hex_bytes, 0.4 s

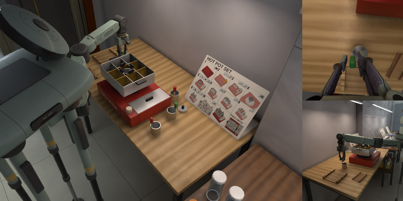R -195 970 1508, 0 100 0, -74 0 -67, 30. Base. Camera 1080, 0 68 73, 100 0 0

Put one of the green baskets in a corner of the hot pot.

8028077FD800800800FFF800800800
